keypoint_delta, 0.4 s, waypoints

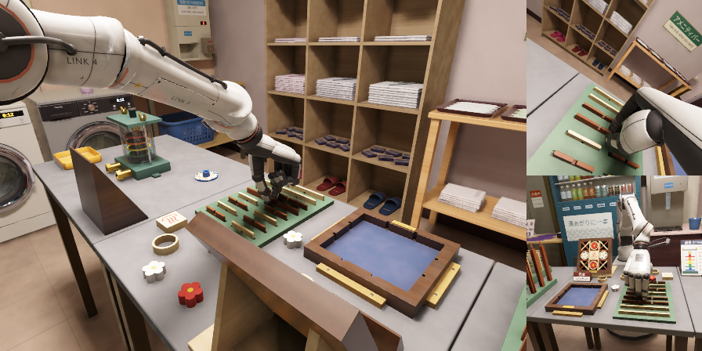R 13 382 738, 0 100 0, 77 0 64, 0, tips 21 55 177, 23 80 178, 9 62 106, -14 57 94, -30 56 84. Base. Camera 416, -1 40 92, 100 2 0

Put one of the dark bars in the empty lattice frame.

R500503500501500500501500500t501510496i502491497m500500492r500500494l501501494 B500500500
